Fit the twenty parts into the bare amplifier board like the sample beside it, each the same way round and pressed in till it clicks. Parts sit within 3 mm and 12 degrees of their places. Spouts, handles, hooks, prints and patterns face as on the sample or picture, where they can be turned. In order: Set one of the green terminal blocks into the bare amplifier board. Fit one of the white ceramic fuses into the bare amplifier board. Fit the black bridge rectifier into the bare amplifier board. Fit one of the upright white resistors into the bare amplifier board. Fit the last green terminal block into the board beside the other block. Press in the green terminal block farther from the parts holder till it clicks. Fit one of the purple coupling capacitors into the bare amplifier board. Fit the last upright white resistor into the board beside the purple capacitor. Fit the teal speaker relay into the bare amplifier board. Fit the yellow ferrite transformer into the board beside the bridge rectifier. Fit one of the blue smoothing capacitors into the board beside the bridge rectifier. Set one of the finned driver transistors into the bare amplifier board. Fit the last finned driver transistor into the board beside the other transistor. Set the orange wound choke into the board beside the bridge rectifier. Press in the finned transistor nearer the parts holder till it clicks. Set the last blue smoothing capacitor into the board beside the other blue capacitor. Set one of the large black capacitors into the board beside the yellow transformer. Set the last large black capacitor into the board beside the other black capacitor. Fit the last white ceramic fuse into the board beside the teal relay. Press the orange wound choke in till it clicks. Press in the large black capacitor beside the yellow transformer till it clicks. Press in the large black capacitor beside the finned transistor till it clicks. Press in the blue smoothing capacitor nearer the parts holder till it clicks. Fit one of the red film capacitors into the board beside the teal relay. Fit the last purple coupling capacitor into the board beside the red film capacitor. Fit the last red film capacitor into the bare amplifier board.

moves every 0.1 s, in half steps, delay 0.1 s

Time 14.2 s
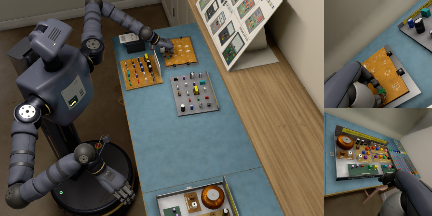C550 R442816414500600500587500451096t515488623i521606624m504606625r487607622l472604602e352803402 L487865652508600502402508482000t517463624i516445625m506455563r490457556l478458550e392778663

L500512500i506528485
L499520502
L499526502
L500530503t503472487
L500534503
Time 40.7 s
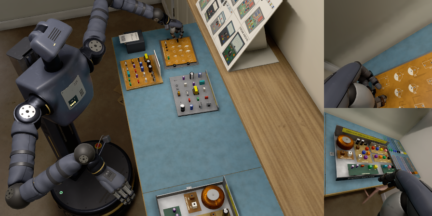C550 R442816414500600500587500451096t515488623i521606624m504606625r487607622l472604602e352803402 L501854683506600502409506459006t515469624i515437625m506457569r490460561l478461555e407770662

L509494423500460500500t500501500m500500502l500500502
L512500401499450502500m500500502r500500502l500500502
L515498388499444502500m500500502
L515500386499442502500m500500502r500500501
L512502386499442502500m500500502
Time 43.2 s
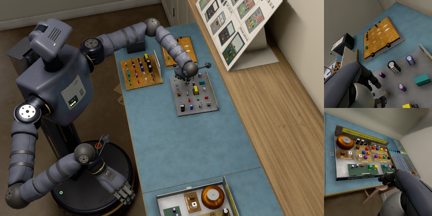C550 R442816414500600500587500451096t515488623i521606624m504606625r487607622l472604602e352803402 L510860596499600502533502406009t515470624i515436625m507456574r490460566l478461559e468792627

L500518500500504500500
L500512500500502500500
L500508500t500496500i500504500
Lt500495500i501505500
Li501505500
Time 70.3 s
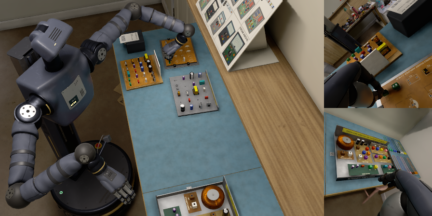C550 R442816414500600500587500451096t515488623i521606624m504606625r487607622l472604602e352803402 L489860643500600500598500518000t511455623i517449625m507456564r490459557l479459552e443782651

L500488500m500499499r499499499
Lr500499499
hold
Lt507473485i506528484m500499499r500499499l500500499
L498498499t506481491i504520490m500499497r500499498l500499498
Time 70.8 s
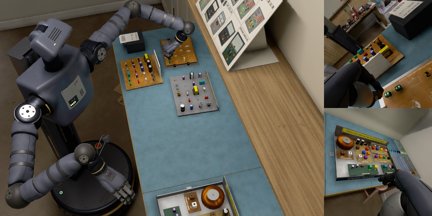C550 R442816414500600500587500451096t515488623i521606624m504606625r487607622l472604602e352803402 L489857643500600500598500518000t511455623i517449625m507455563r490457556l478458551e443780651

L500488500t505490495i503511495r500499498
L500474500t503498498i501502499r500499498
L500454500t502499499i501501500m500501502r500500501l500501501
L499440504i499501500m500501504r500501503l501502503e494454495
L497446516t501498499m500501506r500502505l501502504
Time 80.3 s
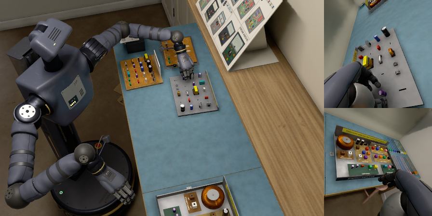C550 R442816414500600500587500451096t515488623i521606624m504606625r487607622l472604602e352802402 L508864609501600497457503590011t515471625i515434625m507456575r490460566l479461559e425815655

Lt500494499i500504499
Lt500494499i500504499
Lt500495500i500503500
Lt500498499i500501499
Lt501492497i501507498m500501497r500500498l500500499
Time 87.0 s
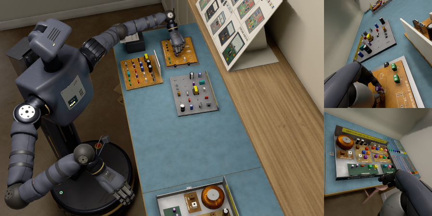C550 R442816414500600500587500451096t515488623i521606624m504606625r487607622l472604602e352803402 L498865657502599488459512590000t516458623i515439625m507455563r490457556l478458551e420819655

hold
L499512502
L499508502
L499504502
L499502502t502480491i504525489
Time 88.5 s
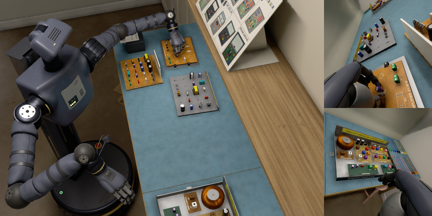C550 R442816414500600500587500451096t515488623i521606624m504606625r487607622l472604602e352803402 L498865657502599488459511590002t516462623i516435626m507455563r490457556l478458551e419819656

L503468487517500502500t500505501r500501504l500501503
L501478496r500501503
Lt499503501i499500500m499500506r500501502l501502503
Lr500501505l501501505
L500500500m500500504
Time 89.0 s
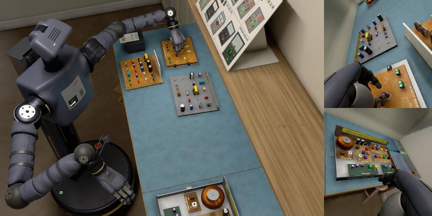C550 R442816414500600500587500451096t515488623i521606624m504606625r487607622l472604602e352803402 L498859656500600500459500591006t515468624i516437626m507457567r490459559l478460554e417817657

Lt500501500m500500502r500501504
Lm500500502r500500502l500500502
Lm500500502r500500502
Lt500495500i500506500m500500503
L497500503
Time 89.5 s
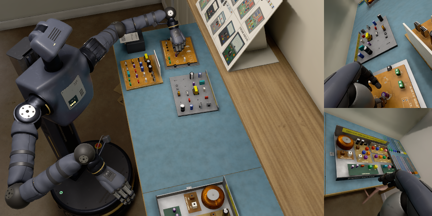C550 R442816414500600500587500451096t515488623i521606624m504606625r487607622l472604602e352803402 L498859656500600500459500591008t515470624i515437626m506457572r490460565l478461559e417817657

L497504503t500495500i501506500
L499512502t500495500i501506500
L500518500t500495500i501506500
L499522502t500495500i501506499
L499526502t501495498i501507497
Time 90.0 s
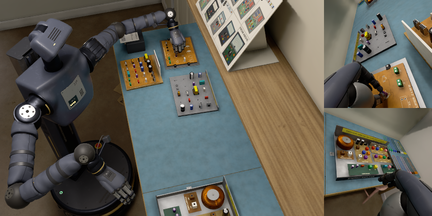C550 R442816414500600500587500451096t515488623i521606624m504606625r487607622l472604602e352803402 L498861656501600500459501591000t515463625i516445626m506457574r490460566l478461559e417818657

L499534504t501492497i501508497m500500498r500500499l501500499
L500538506r500500498l501500498e497502500
Lm500500497
L496526507r500500498
L499506507
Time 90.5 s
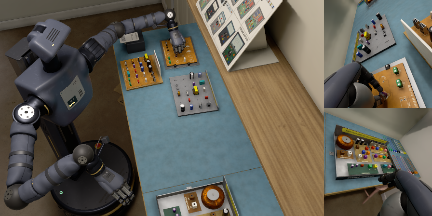C550 R441816414500600500587500451096t515488623i521606624m504606625r487607622l472604602e352803402 L498861656502600500459501591000t514464624i516446626m506457572r490460564l479461558e418817657

L500490506
L499476504t501493498m500500499l500500499
L499470502t500495498i501507497
L498472499t501494498i502508497
L498482499t501492498i502508497m500500499r500499499
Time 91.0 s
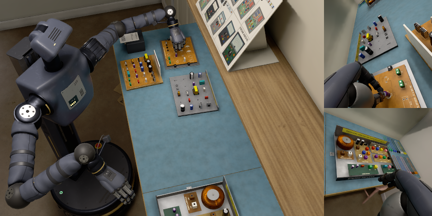C550 R442816414500600500587500451096t515488623i521606624m504606625r487607622l472604602e352803402 L498856656500600500459500591000t515460623i517449625m506457570r490460563l479461557e417816657

Lt501491497i501509496l500499499
Lt501490497i501510496m500500499r500499498
Lt501489496i501512495m500500499
Lt501492497i502509497m500500497r499500497l500499498
Lt500500499i500502500m500500497
Lr500499498l500500498e507516492
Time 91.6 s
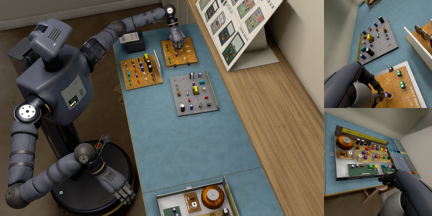C550 R442816414500600500587500451096t515488623i521606624m504606625r487607622l472604602e352803402 L498855656500600500459500591000t515459623i517449625m506457569r490459561l479460555e417816657

Li500502499m500499500r500499500l501500500e513532485
Lr500500501e514536481
Lt501498500m500500501l501500501e516532482
L500500500e519530482
Le513522485
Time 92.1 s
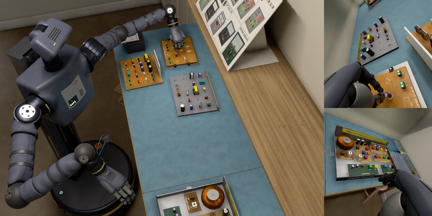C550 R442816414500600500587500451096t515488623i521606624m504606625r487607622l472604602e352802402 L498855656500600500459500591000t515461623i517449625m506456567r490458560l479459554e420823654

Lt500498501i500500501m500500507r500501506l500502505
L500500500
Lt500497500i500501500r500501505l500501504
Lt501495498i501507498m500500501
Lt502482493i503520492m500500498r500500498l500499498
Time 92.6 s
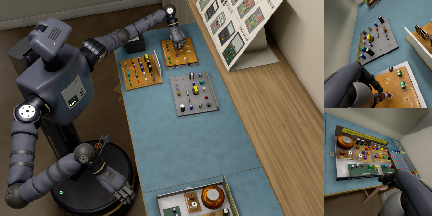C550 R442816414500600500587500451096t515488623i521606624m504606625r487607622l472604602e352802402 L498855656500600500459500591000t515460625i516447626m507456574r490460566l479461559e422826652

L501498496t502484493i503518492r500500498
L506492487t501495497i500504498m500500499r500500499l500500499
L516490469500502500500t500509500i498489501m500500501r500500501l501500501
L529490448500506500500t500515500i497482501m500500502r500500502
L538492429500508500500t500514501i498484501l500500501
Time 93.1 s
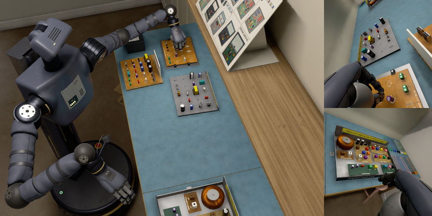C550 R442816414500600500587500451096t515488623i521606624m504606625r487607622l472604602e352802402 L500854653500600500459500591000t515460623i517448625m507456573r490460564l478461558e423826651

L545496415500508500500i498491500
L550498406498510499500
L550498403498510499500
L551500401498510499500t500499500l501500501
L551500401498510499500t500499500
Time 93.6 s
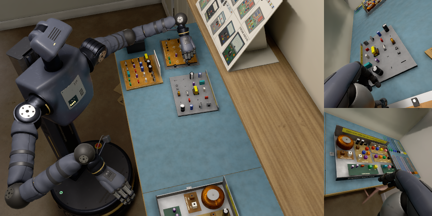C550 R442816414500600500587500451096t515488623i521606624m504606625r487607622l472604602e352802402 L512853630500600500468500595014t515474624i515433626m507456574r490460566l478461559e433823648

L553498403497510500500
L553500403497508500500
L552502404498508499500
L550504406498510499500
L545508415498508499500
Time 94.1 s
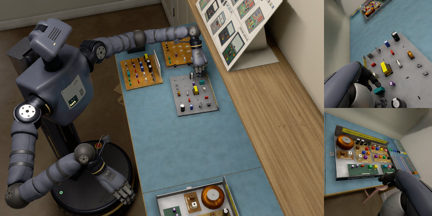C550 R442816414500600500587500451096t515488623i521606624m504606625r487607622l472604602e352802402 L526853603499600500477500597013t515473624i515433626m507456574r490460566l479461560e449820639

L536518431498506499500
L525524453498504499500
L514522475500504497500
L506514490
L500506497498500499500
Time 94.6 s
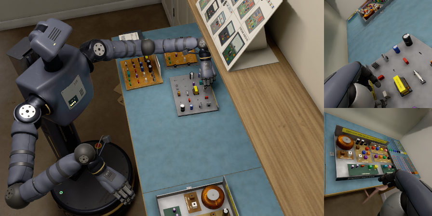C550 R442816414500600500587500451096t515488623i521606624m504606625r487607622l472604602e352802402 L535858586500600499483501598013t515473624i515433626m507456574r490460566l479461560e459824626

hold
hold
hold
Le502492507
Le501478517
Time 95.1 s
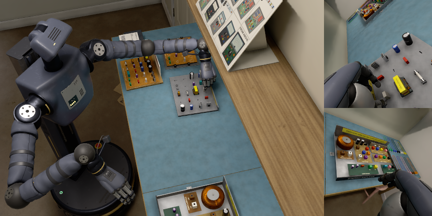C550 R442816414500600500587500451096t515488623i521606624m504606625r487607622l472604602e352802402 L535858586500600499483501598013t515473624i515433626m507456574r490460566l479461560e459824626

Le500468524
Le502462525
Le501466520
Le504464517
L501500498e502464515
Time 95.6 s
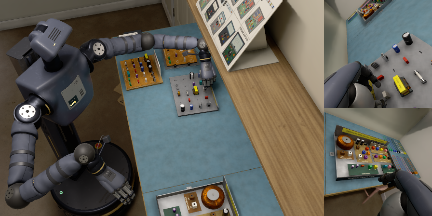C550 R442816414500600500587500451096t515488623i521606624m504606625r487607622l472604602e352803402 L535858586500600499483501598013t515473624i515433626m507456574r490460566l479461560e459816631

Le502468513
Le502470510
Le503468508
Le502472507
Le503472505
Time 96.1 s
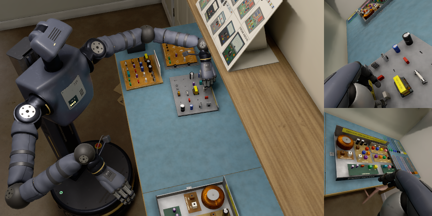C550 R442816414500600500587500451096t515488623i521606624m504606625r487607622l472604602e352803402 L535858586500600499483501598013t515473624i515433626m507456574r490460566l479461560e460807635

hold
Le500484503
L499500502
hold
hold
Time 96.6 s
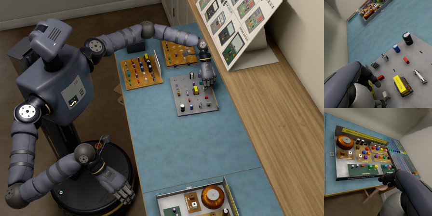C550 R442816414500600500587500451096t515488623i521606624m504606625r487607622l472604602e352803402 L535858586500600499483501598013t515473624i515433626m507456574r490460566l479461560e461802636

hold
L500508500
L500514500500498500500
L500518500
L500518500
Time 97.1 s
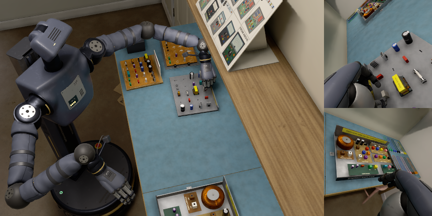C550 R442816414500600500587500451096t515488623i521606624m504606625r487607622l472604602e352803402 L535860586500600499482501598013t515473624i515433626m507456574r490460566l479461560e460802636

L500514500
L500508500t500497500i500505500
Lt500496500i500506500
Lt500496500i500506500
Lt500496500i501506500
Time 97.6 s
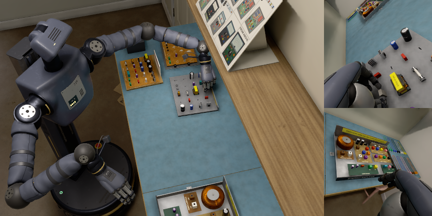C550 R442816414500600500587500451096t515488623i521606624m504606625r487607622l472604602e352803402 L535863586500600498482502598008t515470624i515438626m507456574r490460566l479461560e461803635

Lt500497500i501506500
Lt500497500i501506500
Lt501500500i500504499
Lt501494498i501507497m500500499r500500499l500500499
Lt501488496i502513495m500500497r500500497l500500497
